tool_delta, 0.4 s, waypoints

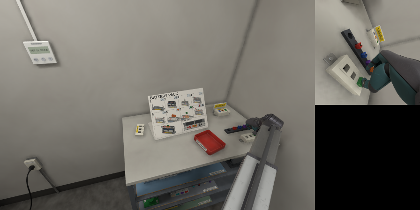R 645 630 670, 42 90 13, -26 -2 97, 11, tips 11 28 121, 15 70 123, 6 36 86, -8 31 78, -18 32 70. Base. Camera 679, 0 53 85, 100 0 0

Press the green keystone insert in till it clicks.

R473524497500500500510t512490503i500500500m500500500r500500499l501500500 B500500500
